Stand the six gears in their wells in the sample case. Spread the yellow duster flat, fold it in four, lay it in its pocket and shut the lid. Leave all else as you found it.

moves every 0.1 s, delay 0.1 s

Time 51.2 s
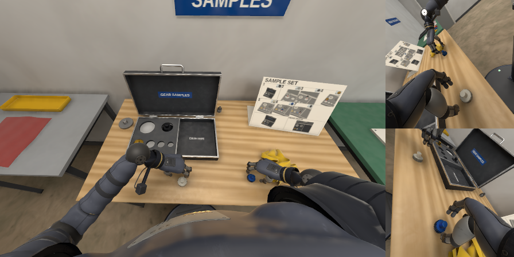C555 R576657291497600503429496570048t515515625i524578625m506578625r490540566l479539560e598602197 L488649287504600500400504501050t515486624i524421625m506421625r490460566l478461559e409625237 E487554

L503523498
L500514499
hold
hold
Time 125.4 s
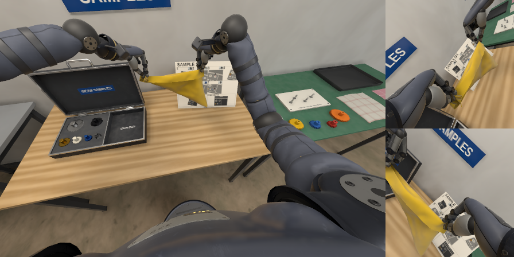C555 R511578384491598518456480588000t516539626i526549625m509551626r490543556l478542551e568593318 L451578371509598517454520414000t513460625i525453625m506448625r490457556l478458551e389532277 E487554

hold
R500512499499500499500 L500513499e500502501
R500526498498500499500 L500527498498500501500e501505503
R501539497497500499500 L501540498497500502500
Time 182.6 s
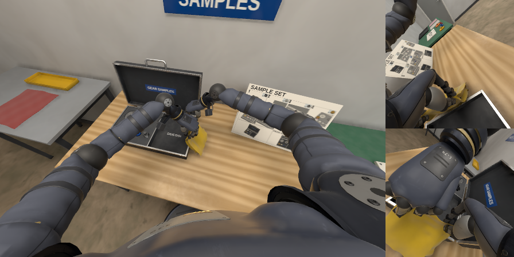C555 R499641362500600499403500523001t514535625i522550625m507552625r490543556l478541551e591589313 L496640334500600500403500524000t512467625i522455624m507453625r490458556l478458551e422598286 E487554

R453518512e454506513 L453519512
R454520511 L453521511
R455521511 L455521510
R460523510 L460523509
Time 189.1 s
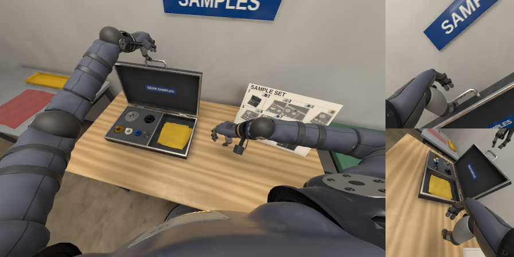C555 R534634324497600503424496565031t515524624i524569625m506570625r490541566l479539560e629572281 L452575410511588547480548415035t515478624i524428625m506428625r490460566l479461560e414570296 E487554

R499500500
hold
hold
hold
L500507503t500496500i500505500m500505500
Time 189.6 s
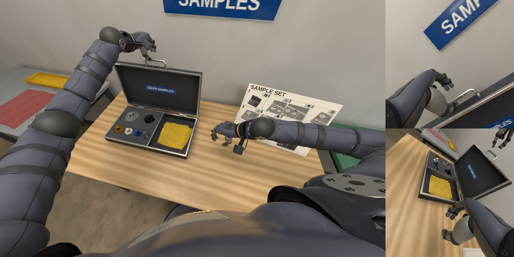C555 R534634324497600503424496565031t515524624i524569625m506570625r490541566l479539560e629573281 L452575410511588547480548415035t515478624i524428625m506428625r490460566l479461560e414570296 E487554

L501514507
L503517509t500496500i500505500m500505500
L503517509t500496500i500505500m500505500
L502517509t500496500i500505500m500505500
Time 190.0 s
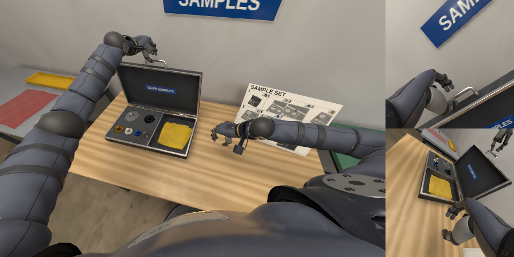C555 R534634324497600503424496565031t515524624i524569625m506570625r490541566l479539560e629573281 L452580412511588546480548415026t515474624i524433625m506433625r490460566l479461560e416571297 E487554

L502515507t500496500i500505500m500505500
L501508504t499496500i500505500m500505500
Lt499496500i500505500m500505500
Lt500496500i500506500m500505500
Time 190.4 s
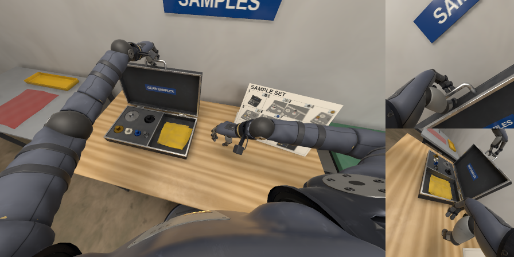C555 R534634324497600503424496565031t515524624i524569625m506570625r490541566l479539560e629573281 L453586415511588546480548415015t515469624i524439626m506439625r490460566l479461560e420572298 E487554

Lt500496500i500506500m500505500
Lt500496500i500506500m500505500
Lt500495500i500501500m500503500
Lt500499500i499503499m500501499
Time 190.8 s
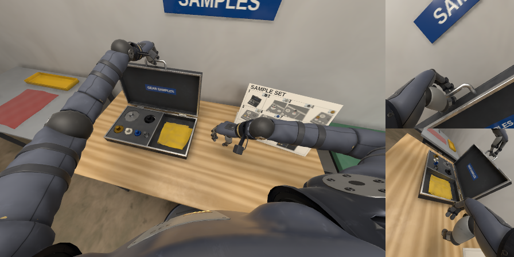C555 R534634324497600503424496565031t515524624i524569625m506570625r490541566l479539560e629573281 L453586416511588547480548415005t515465624i524445626m506445626r490460566l479461560e420572298 E487554

Lt501489496i498508497m500505497r500500498l500500499
Lt502480491i497513495m499510494r500500497l501500497
Lt503473488i496516493m499514493
L499498497m499512493r500500497l501499497
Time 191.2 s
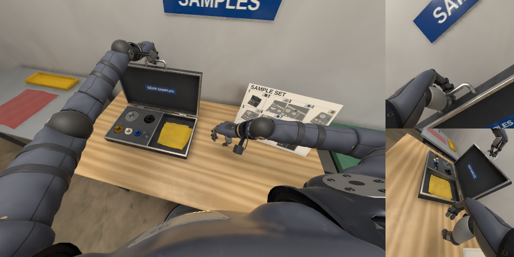C555 R534634324497600503424496565031t515524624i524569625m506570625r490541566l479539560e629573281 L453587415511588546480548414000t515461623i524447626m506448624r490460564l479461558e420572298 E487554

L497495487501500500500t503476489m499510494r500500497l501499497
R500499499 L494494475502500500500m499510495e472512485
L490493463503500499500r500500497l500500498
L488493454504500499500
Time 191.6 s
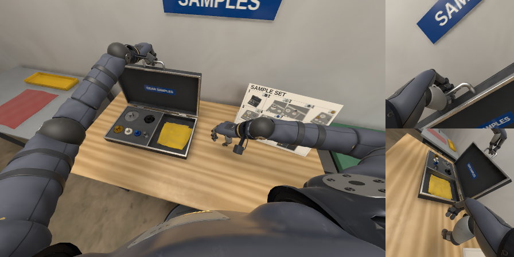C555 R534634324497600503424496565031t515524624i524569625m506570625r490541566l479539560e628573281 L451586408511587548480549415000t515460623i524448625m505449624r490460561l479460555e414576294 E487554

L488496450504501499500t503478490i496515494r500499497l500500498
L487498450503501499500
L488502450503500499500
L488505450504500499500t502477489m500507495r500499498l500499499
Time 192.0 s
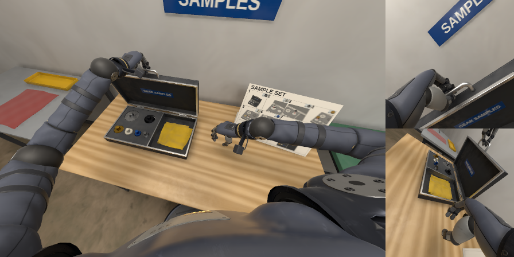C555 R534634324497600503424496565031t515524624i524569625m506570625r490541566l479539560e629572281 L446586385513583554481555419000t516460623i526449625m505451624r490459558l479460552e395588275 E487554

L488509451504501499500
L489512452503501499500
L489516453503500499500t502476489m500506497r500499499l500499499
L489519454503500500500e480509452
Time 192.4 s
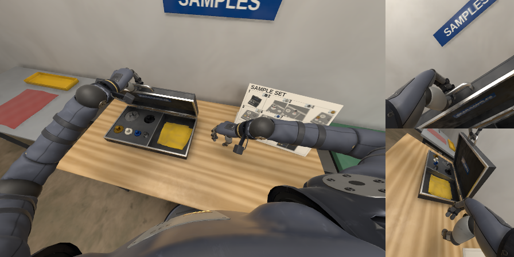C555 R534634324497600503424496565031t515524624i524569625m506570625r490541566l479539560e629572281 L441592367514580558482559422000t516461623i526450625m505451623r490458556l478459552e387594261 E487554

L489522455503501500500e482506450
L490525457504501499500e488507449
L490528459504500499500
L491531461503500500500i494513494m500504498
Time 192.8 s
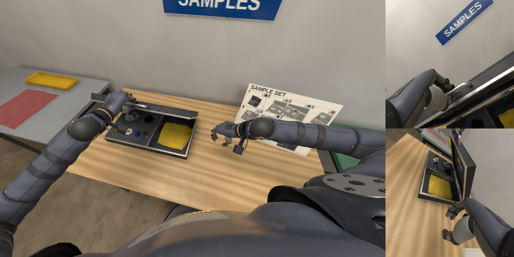C555 R534634324497600503424496565031t515524624i524569625m506570625r490541566l479539560e629573280 L437605347515576563483565426000t516460623i526450625m505452623r490457556l478458551e380601233 E487554

L491534463503501500500
L492536465504501499500
L493539468504500499500
L493540471503500500500t501476489i493514493
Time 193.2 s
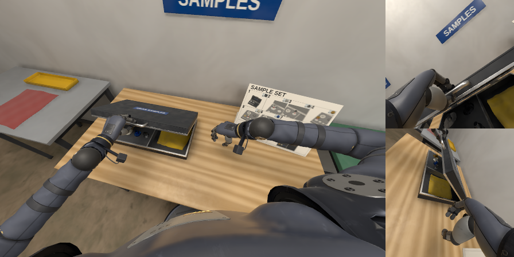C555 R534634324497600502424496565031t515524624i524569625m506570625r490541566l479539560e629573280 L433622334516572567484569430000t516460623i526450625m505452623r490457556l478458551e386607212 E487554

L494540475503500500500
L495537478503500500500
L496533482502500500500m500506496
L497528485502500500500
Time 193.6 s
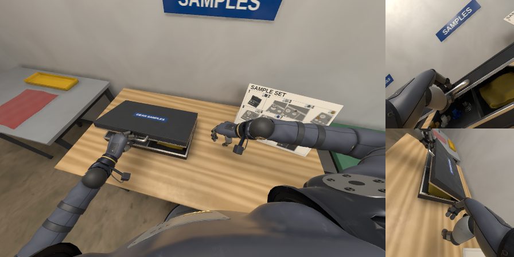C555 R534634324497600503424496565031t515524624i524569625m506570625r490541566l479539560e629573280 L432638327517569570484572433000t516459623i527451624m506453623r490457556l478458551e397615200 E487554

L498526487t502477489i493510495
L498526488501500500500
L498526489501500499500t502477489i494512495m499507496
L498526491501500500500t502479490i496515494
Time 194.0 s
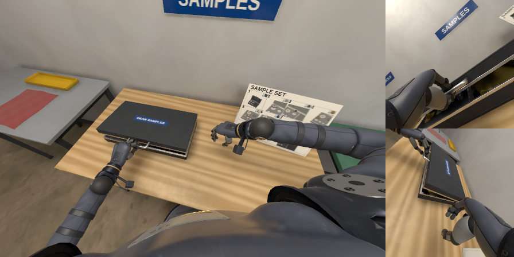C555 R534634324497600503424496565031t515524624i524569625m506570625r490541566l479539560e629573280 L431648324517567572485574435000t516457622i523448625m507452623r490457556l478458551e403618198 E487554

L498525492501500500500
L498522493t501479491i499517493
L498513493t502477489
L498505494t503476489m498508496
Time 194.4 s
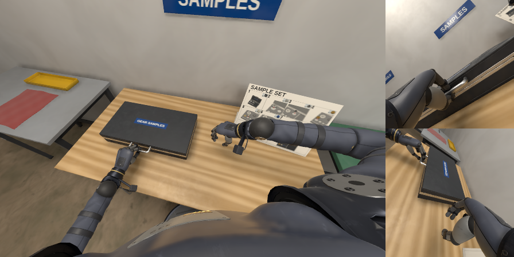C555 R534634324497600503424496565031t515524624i524569625m506570625r490541566l479539560e628573281 L431657323517566573484575436000t516458623i522448626m507452623r490457556l478458551e409622197 E487554

Lt502477489
Li497518492
L500505494t501483493i498514495m498507496
Lt500494498i500505499m499502499
Lt500501500i500500499m500499500
Lt499502500i499500499m500498500
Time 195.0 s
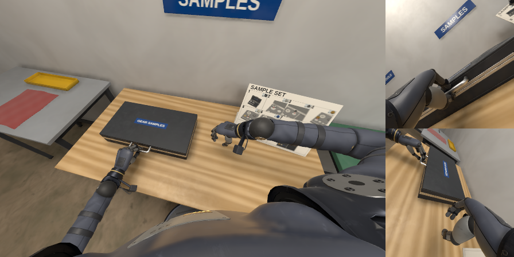C555 R534634324497600503424496565031t515524624i524569625m506570625r490541566l479539560e629573281 L431657323517566573485575436000t518458623i524444627m508452624r490457556l478458551e409622198 E487554

L500506495t499503500i499500499m501497499
Lt499504500i499500498m501496499
Lt499513501i499491497m501487500r500500503l500501504
Lt498519501i500483496m500478500r500501504l500501503
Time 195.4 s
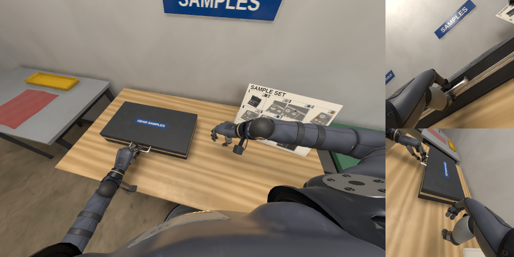C555 R534634324497600503424496565031t515524624i524569625m506570625r490541566l479539560e629573281 L430657323517566573485575436002t517461623i523440628m509447624r490457556l478458551e409622198 E487554

Lt498515501i500483497m497476500r500502507l501502506
Lt499508500i500491499m498488500r500501504l500501503
Li500500501m498499501r500500503l500500503
Lt500501500r500500502l500500502
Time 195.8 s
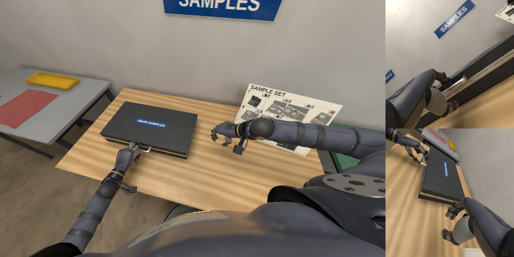C555 R534634324497600503424496565031t515524624i524569625m506570625r490541566l479539560e629573281 L431658323517566573485575436040t515478624i523424624m507423624r490459562l478461556e409622197 E487554

Li501502501
Lr500500502
Lr500500502l501500501
hold
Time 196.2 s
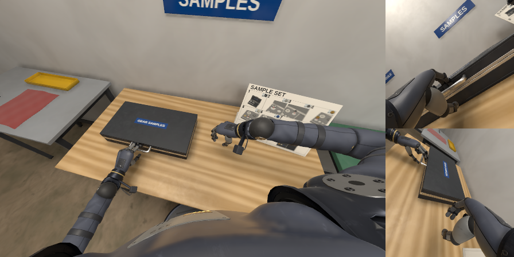C555 R534634324497600503424496565031t515524624i524569625m506570625r490541566l479539560e629573281 L431659323517566573485575436038t515480624i524426625m506426625r490459565l478461558e409622198 E487554

L500499499r500501501
L498493493
L496486485
L494480479
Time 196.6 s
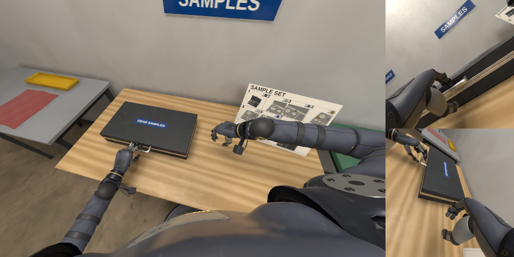C555 R534634324497600503424496565031t515524624i524569625m506570625r490541566l479539560e629573281 L430657320517566573485575436038t515480624i524426625m506426625r490460566l479461559e409621196 E487554

L492475478
L490468481
L487462486
L485459490
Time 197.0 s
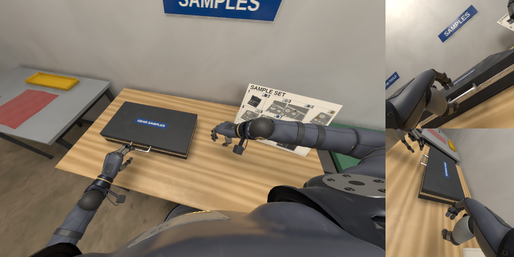C555 R534634324497600503424496565031t515524624i524569625m506570625r490541566l479539560e629573281 L425642311517566573485575435038t515480624i524426625m506426625r490460566l479461559e401610185 E487554

L484459493
L487466496
L492476498
L496488499
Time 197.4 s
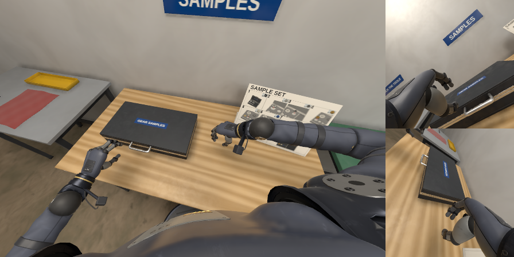C555 R534634324497600503424496565031t515524624i524569625m506570625r490541566l479539560e629573281 L420627309518566573485575435038t515480624i524426625m506426625r490460566l479461559e393600182 E487554

L499497500501500500500
L500500500
hold
hold
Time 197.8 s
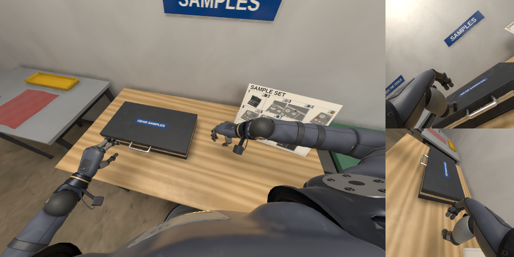C555 R534634324497600503424496565031t515524624i524569625m506570625r490541566l479539560e629573281 L420626309518566573485575436038t515480624i524426625m506426625r490460566l479461559e393600182 E487554

hold
hold
hold
hold
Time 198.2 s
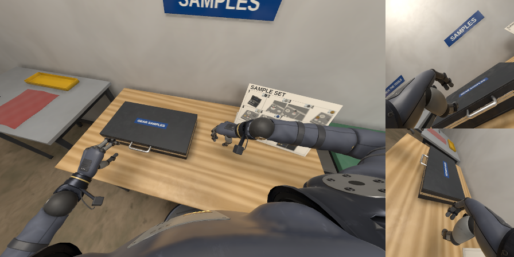C555 R534634324497600503424496565031t515524624i524569625m506570625r490541566l479539560e629573281 L420626309518566573485575436038t515480624i524426625m506426625r490460566l479461559e393600182 E487554

hold
hold
hold
hold
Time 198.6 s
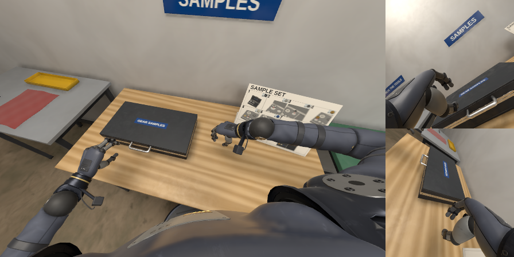C555 R534634324497600503424496565031t515524624i524569625m506570625r490541566l479539560e629573281 L420626309518566573485575436038t515480624i524426625m506426625r490460566l479461559e393600182 E487554

done
